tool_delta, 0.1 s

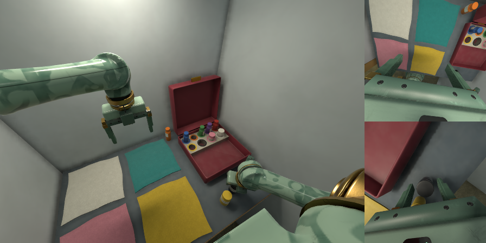R 243 637 287, 6 96 28, 97 1 -26, 59. L -165 342 325, 0 100 0, 90 0 43, 110. Camera 697, 0 66 75, 100 0 0

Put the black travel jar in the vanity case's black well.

R500500500500500500495 L500500500
